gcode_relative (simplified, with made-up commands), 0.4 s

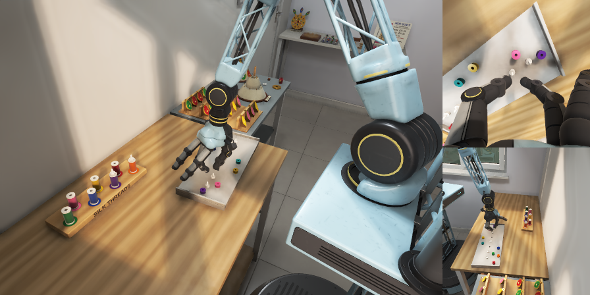R 539 -3 74, 3 7 -100, 38 92 8, 16, tips 0 -21 175, 30 123 159, 0 18 178, -30 124 157. Camera 94 637 713, 44 -69 -58, -81 -58 6

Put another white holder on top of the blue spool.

G91 G1 X-3.7 Y-4.4 Z-5.9 A0.0 B0.0 C0.0 S16.5
